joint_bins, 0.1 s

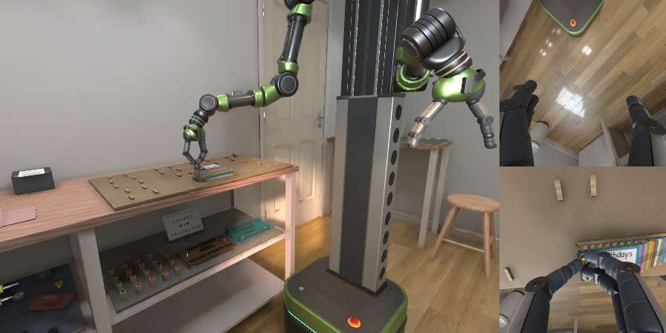R joints 24 6 77 20 -47 148, 529 -393 91, 0 -1 -100, -100 2 0, 0, tips 0 -8 144, 12 10 146, -12 3 144. L joints 22 -12 116 -42 -110 -89, 321 391 213, 0 0 -100, -58 82 0, 126, tips 0 75 145, 12 -74 147, -12 -74 147. Torso joints 839. Base. Camera 1018 529 295, -63 -75 -22, -76 65 -3

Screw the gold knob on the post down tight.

128 128 128 128 128 128 32 128 127 128 128 129 128 128 129 128 128 128 128 128 128 128 255 128 128 128 128 128 128 128 128 128 128 128 128 128
